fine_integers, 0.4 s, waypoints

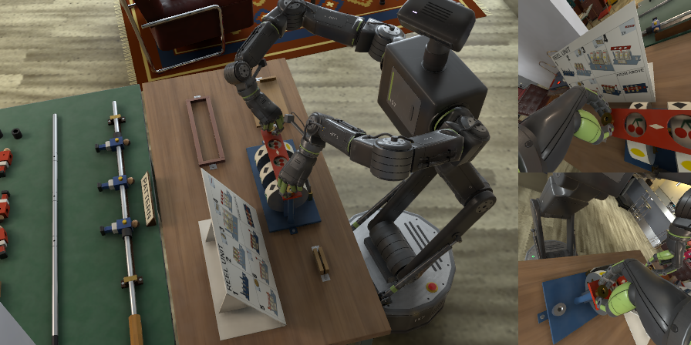R 448 -190 1027, 0 -1 -100, -55 83 -1, 20, tips 15 30 124, 23 64 125, 7 65 125, -10 43 56, -22 41 51. L 482 62 1028, 1 -1 -100, -90 -43 0, 19, tips 15 -30 124, 24 -63 125, 7 -64 125, -10 -42 56, -22 -42 51. Base. Camera 884 1036 2392, -19 -60 -77, -94 35 -4
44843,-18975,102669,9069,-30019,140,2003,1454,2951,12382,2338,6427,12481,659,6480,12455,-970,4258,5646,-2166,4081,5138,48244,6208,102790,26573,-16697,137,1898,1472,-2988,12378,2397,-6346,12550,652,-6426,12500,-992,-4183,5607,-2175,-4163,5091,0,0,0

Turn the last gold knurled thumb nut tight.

44661,-18912,102677,-3904,-31129,98,501,1699,4287,12032,2239,5750,12355,632,5846,12231,-983,4201,5654,-2130,4083,5135,48328,6270,102854,17961,-25778,166,406,1691,-4406,11971,2290,-5476,12229,625,-5622,12200,-1044,-4133,5672,-2105,-4085,5150,-5,-7,-4
